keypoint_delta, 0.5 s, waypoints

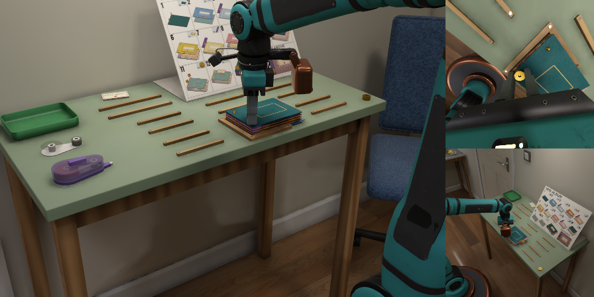R 65 495 1110, 0 100 0, -3 0 100, 20. Camera 1340, 0 46 89, 100 0 0

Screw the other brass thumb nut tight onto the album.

R501498500500500490500500510
